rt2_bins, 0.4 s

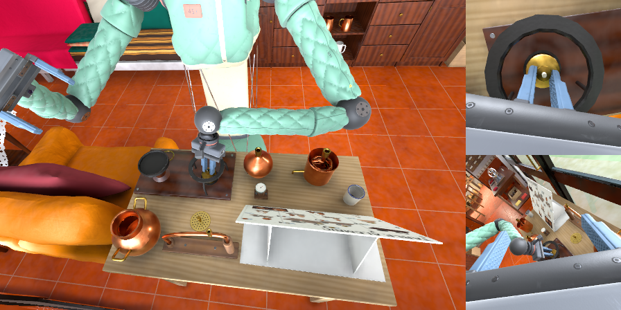R 682 -263 484, 34 86 -38, 79 -48 -37, 110. L 590 -12 70, 29 -13 -95, -43 -90 0, 21. Camera 1022 148 762, -58 -8 -81, -3 100 -8

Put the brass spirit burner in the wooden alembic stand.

0 128 128 128 128 128 128 0 128 128 125 128 128 128 163
